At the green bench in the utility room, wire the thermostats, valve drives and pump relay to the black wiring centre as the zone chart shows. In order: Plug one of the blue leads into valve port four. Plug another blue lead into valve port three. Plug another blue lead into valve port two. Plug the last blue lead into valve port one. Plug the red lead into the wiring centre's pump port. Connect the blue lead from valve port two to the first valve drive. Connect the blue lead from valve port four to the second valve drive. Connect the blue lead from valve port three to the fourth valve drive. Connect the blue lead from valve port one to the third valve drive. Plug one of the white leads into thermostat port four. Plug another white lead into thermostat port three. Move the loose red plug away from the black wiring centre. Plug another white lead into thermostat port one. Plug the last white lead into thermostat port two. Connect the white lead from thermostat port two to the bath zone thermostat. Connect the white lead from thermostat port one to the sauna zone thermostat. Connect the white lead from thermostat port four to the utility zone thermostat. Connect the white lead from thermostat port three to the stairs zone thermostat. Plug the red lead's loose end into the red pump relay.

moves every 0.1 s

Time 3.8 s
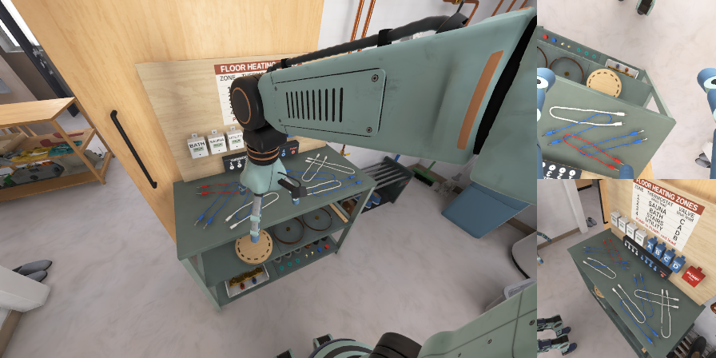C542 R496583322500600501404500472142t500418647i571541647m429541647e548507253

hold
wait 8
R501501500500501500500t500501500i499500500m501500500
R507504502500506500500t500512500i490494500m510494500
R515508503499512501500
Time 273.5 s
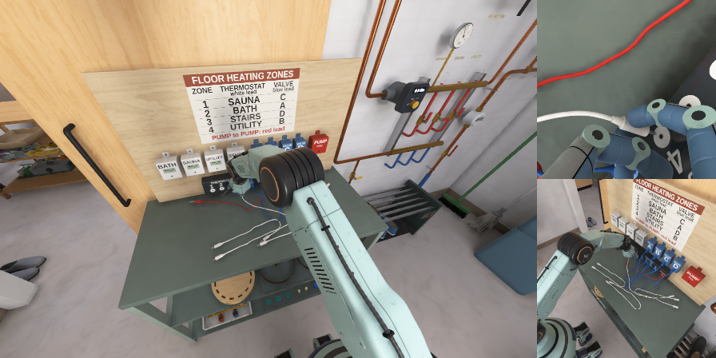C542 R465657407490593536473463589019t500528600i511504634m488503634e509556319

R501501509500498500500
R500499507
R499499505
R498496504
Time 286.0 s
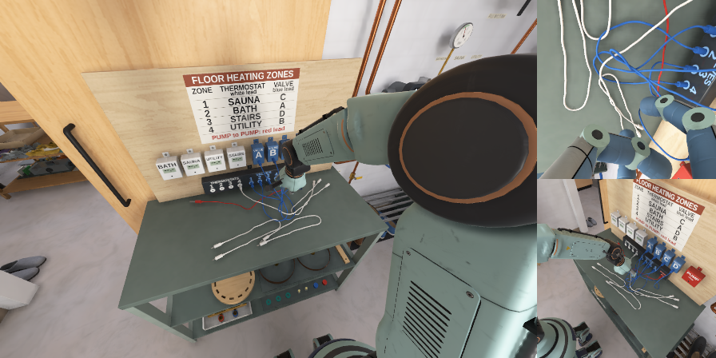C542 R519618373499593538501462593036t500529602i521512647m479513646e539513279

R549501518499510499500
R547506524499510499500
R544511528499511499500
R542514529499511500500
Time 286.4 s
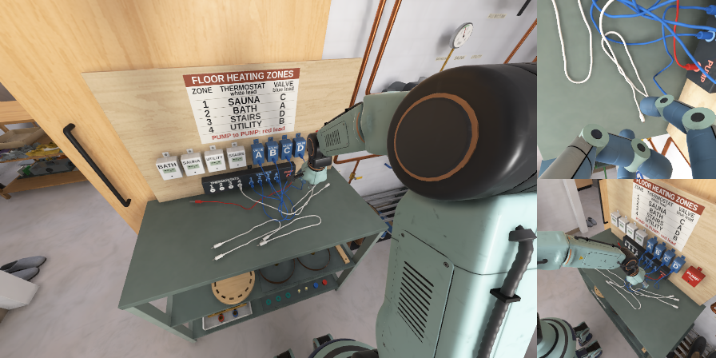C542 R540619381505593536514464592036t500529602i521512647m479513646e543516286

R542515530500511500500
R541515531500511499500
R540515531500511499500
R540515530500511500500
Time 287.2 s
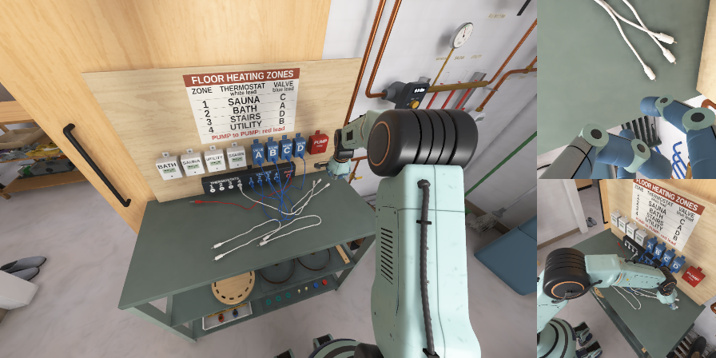C542 R576632406516594529544467584036t500529602i521512647m479513646e554534311

R509503507
hold
hold
hold
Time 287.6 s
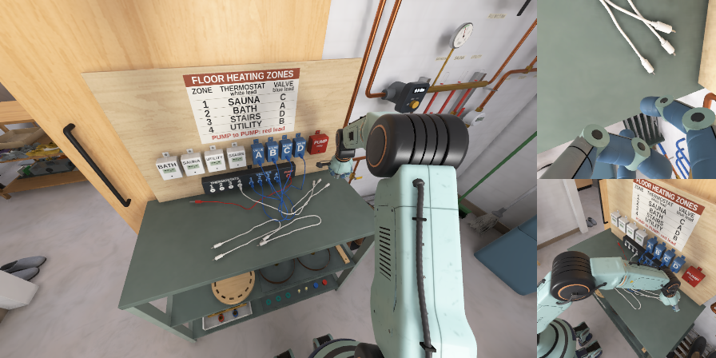C542 R579633408517594529545466583036t500529602i521512647m479513646e555536313

hold
hold
R500508506501503500500t500477521i500500489m500500490
R500518514502506499500t500454529
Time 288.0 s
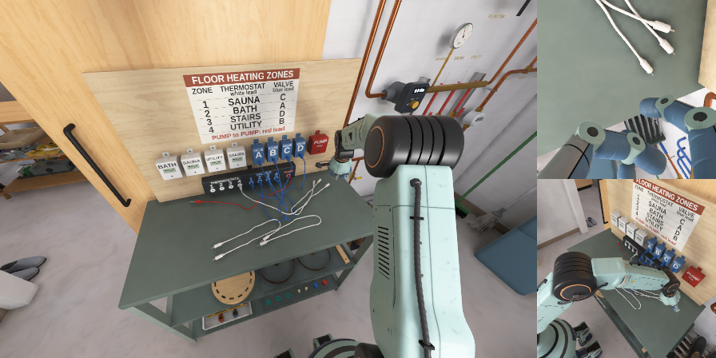C542 R579635410518594530548465581027t500518613i519511642m480512642e555537314

R499529523503510498500t500456526i500500490m501499489
R498538529504513498500t500473512i500500493m501499493
R498542532504514497500t500486505i499500496m501499496
R499541531504514496500
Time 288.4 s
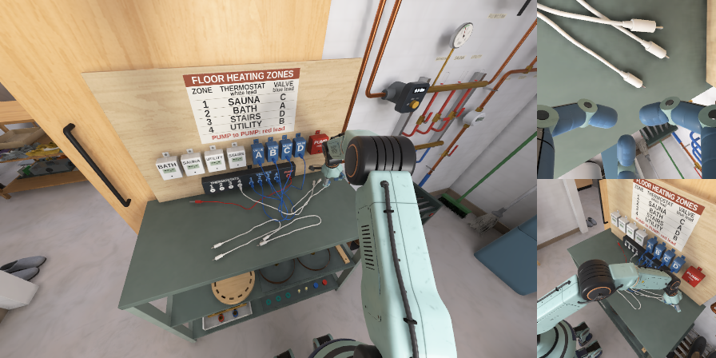C542 R579651422527592529561460569026t500480633i519511633m481511633e554552325

R498533525504511497500t500496500
R499523517503508498500
R500511509
R500503503501501499500
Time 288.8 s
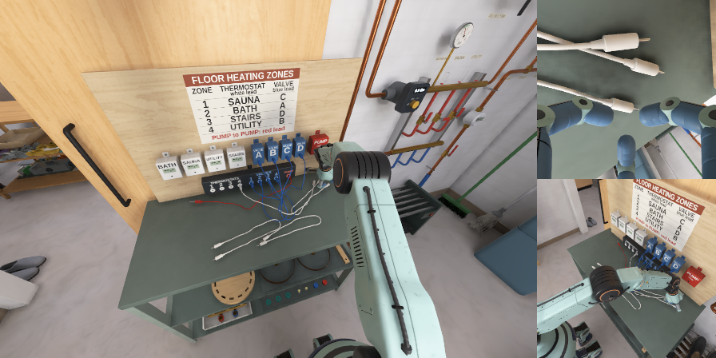C542 R579659429532590529566457561028t500478633i519511633m481511633e552565332

hold
hold
Rt500507503
Rt500508506
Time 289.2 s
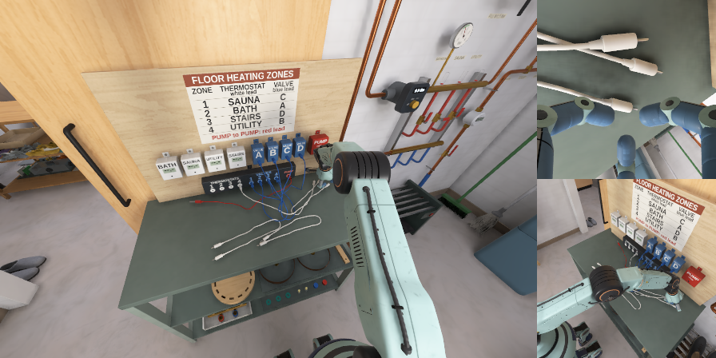C542 R579659429532590530566456561027t500479633i519511633m481511633e552565332

Rt500514499
Rt500520490
Rt500520489
Rt500518487
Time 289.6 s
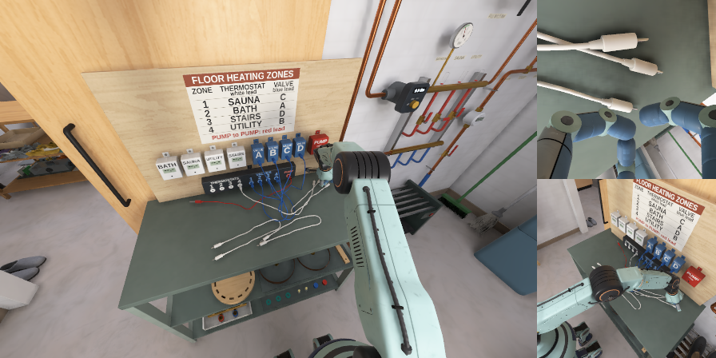C542 R579659429532590530566456561015t500503627i519511633m481511633e552565332

Rt500517486
Rt500516485
Rt500514484
Rt500512485
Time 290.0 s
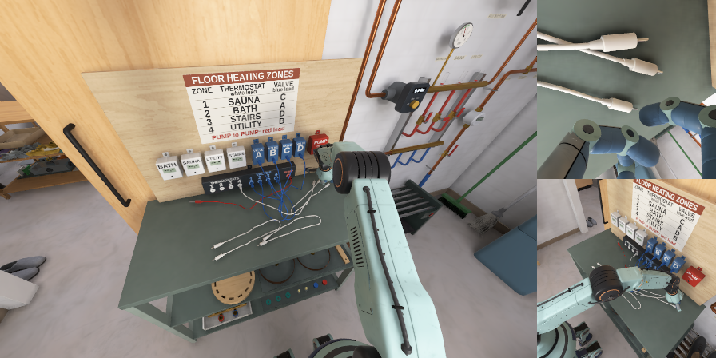C542 R579659429532590530566456561028t500522609i519511633m481511633e552565332

hold
hold
R500507498500501500500
R500514497500502500500t500501500
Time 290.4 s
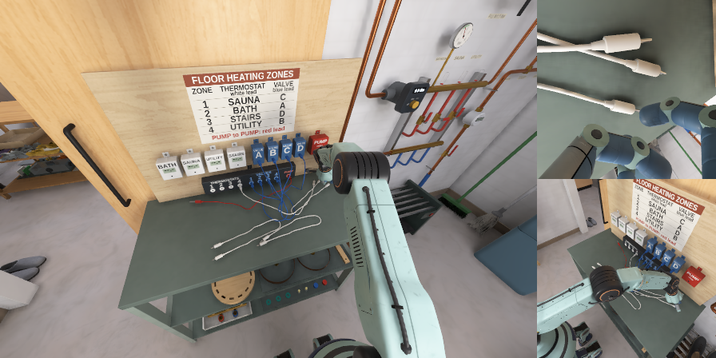C542 R579660429532590529566456561032t500528601i519511633m481511633e552565333

R499517497t500501502
R500515498501501500500
R500513499t500500501
R500510499
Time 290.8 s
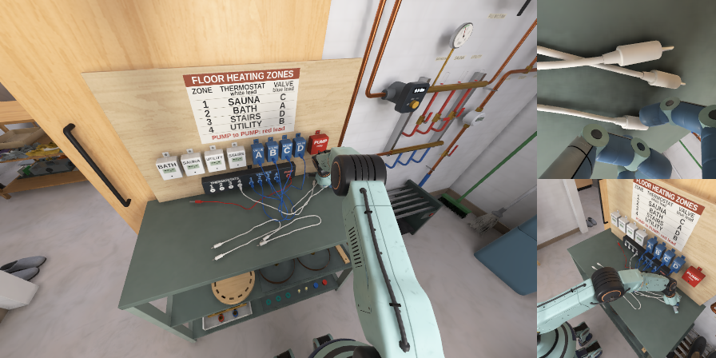C542 R579667428533590529568456559032t500529603i519511633m481511633e552568334

R500506500
hold
hold
R500500500
Ri493496502m507496502
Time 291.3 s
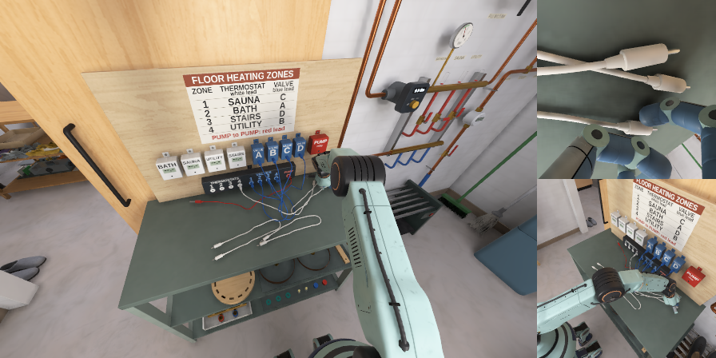C542 R579668428533590530568456559032t500528603i519511633m481511633e552569334

hold
Ri492495499m508495500
Ri491494497m509494498
Ri490493494m509494496
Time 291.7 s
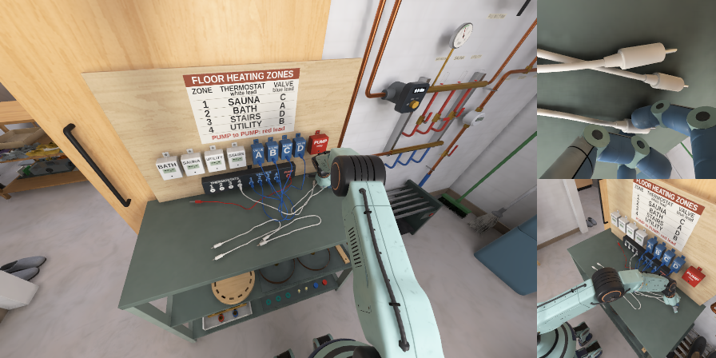C542 R579668428533590530567456559022t500528603i512507634m488507634e552569334

Ri490493493
Ri489494492
hold
Ri489497493
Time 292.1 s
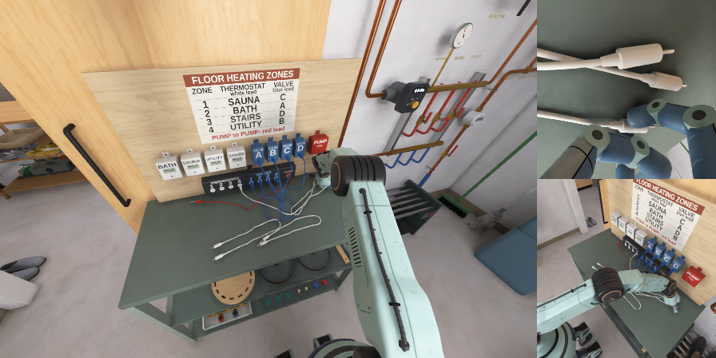C542 R579668428533590530567456559020t500528603i512503633m488505634e552569334

hold
Rt500500498
Rt500499497
hold
R500502499
R500498499
R500492500
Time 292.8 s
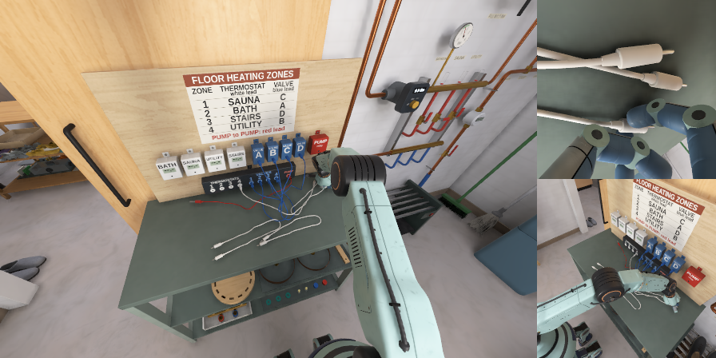C542 R579668428533590530567456559019t500527600i511503633m488504634e552568334

R500486500
R500485500
R500485500
R500487500
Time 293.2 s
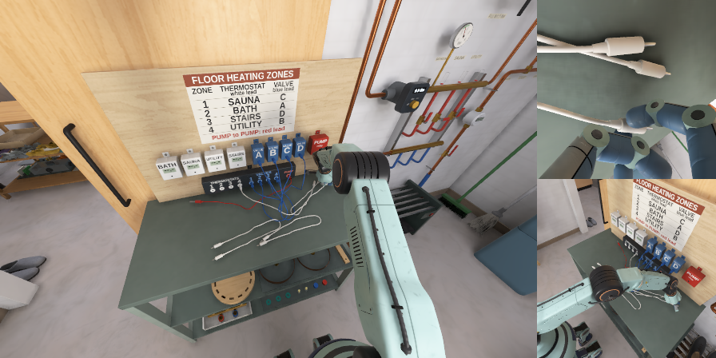C542 R579661428533590530567456559018t500527600i511502633m488503634e552565332

R500493500
hold
hold
R497494493499498500500
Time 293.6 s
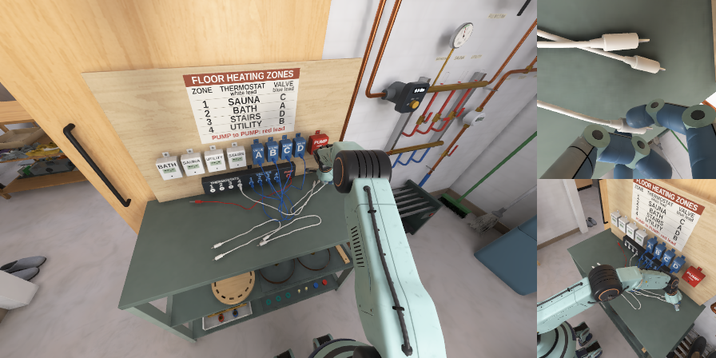C542 R579660428533590530568456559018t500527600i511502633m488503634e552564332

R494487484499497500500
R491481475500495500500
R489477469500493501500
R487473466499492501500
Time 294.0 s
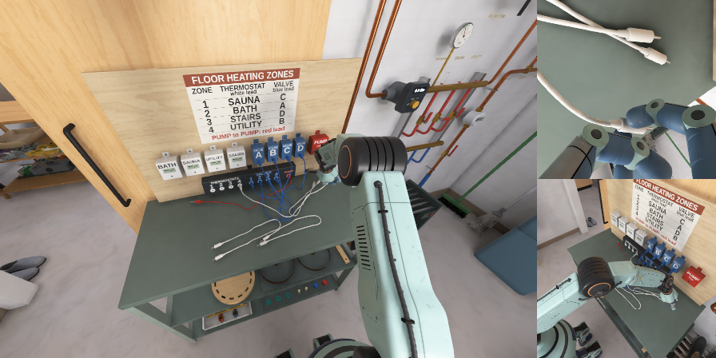C542 R575652418530590532563456564018t500527600i511502633m488503634e550550324

R487473466499492501500
R486474466499492500500
R485475465499492500500
R481478465498492501500
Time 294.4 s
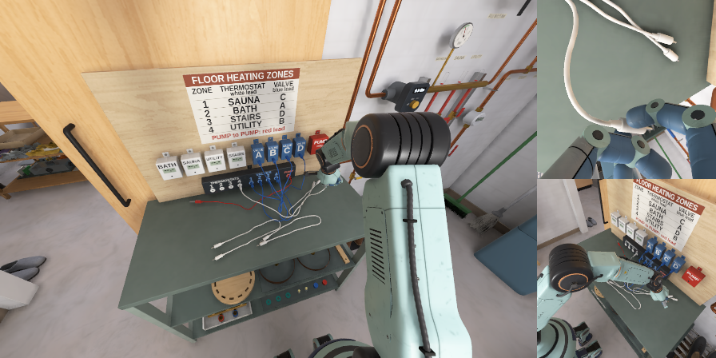C542 R569641403526590535555456571018t500527600i511502633m488503634e548533311

R477481466498492501500
R474486468499492500500
R471489469499492500500
R469492469499492501500
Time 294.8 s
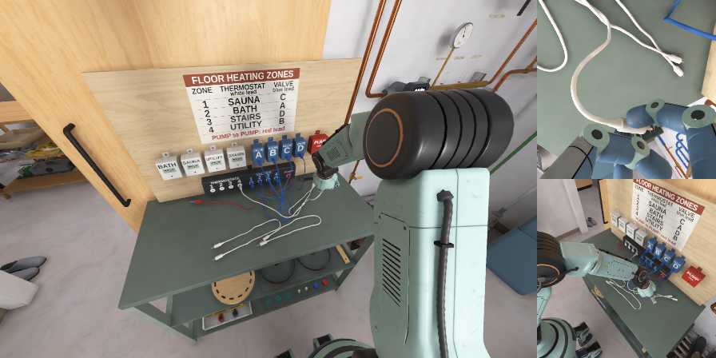C542 R559635391522590537547457577018t500527600i511502633m488503634e544523298

R467494470499492501500
R466495472498492500500
R465495473498492500500
R464497476499492501500
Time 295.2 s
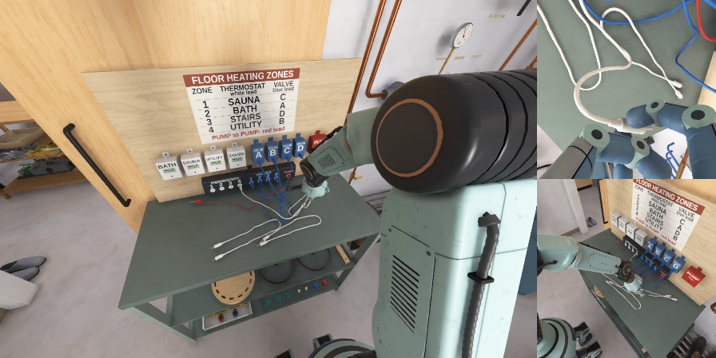C542 R542631376517591538536458584018t500527600i511502633m488503634e540517288

R462498478499492501500
R459500481499492500500
R458502484499492500500
R457503487499492501500
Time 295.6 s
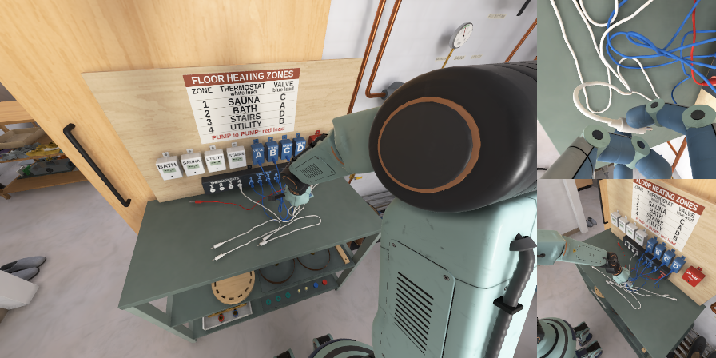C542 R525631368512591540525459587018t500527600i511502633m488503634e537515283

R458503489499492501500
R458503491499492501500
R458504493499492501500
R456505497499491501500
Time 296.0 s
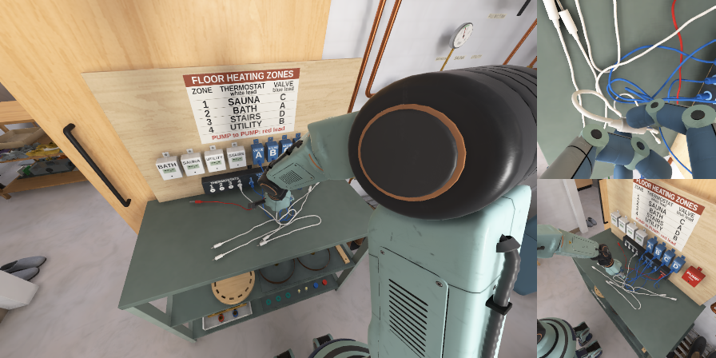C542 R506633364507592540515460590018t500527600i511502633m488503634e532516283

R456506501499491500500
R458508507500492500500
R458508512500492501500
R459509515499492501500
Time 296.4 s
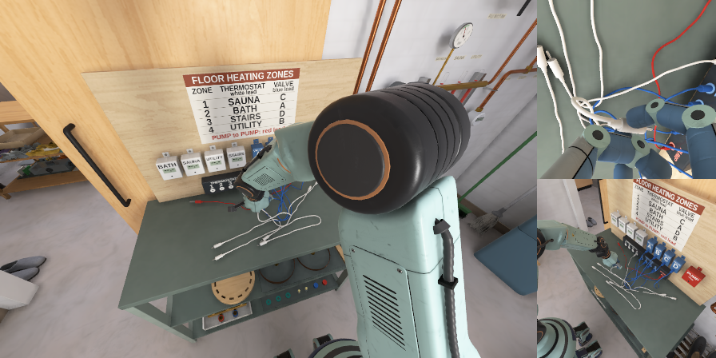C542 R489635366503592540505460592018t500527600i511502633m488503634e524521289

R461509517499492501500
R462509520500491501500
R464509524500491501500
R467508529500491501500
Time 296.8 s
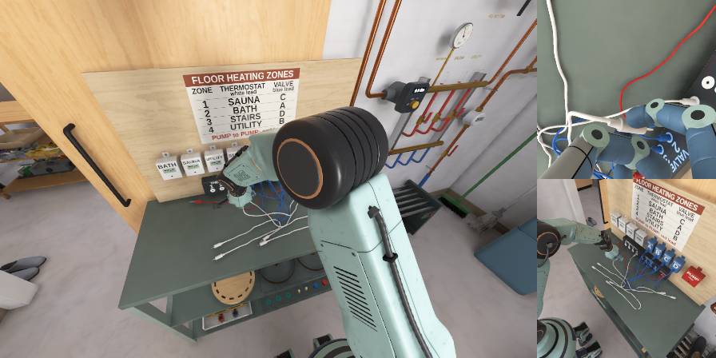C542 R470640376497592538492462592018t500527600i511502633m488503634e515530297

R471507532500492500500
R476507536500492500500
R479508538500492501500
R482510537500492501500
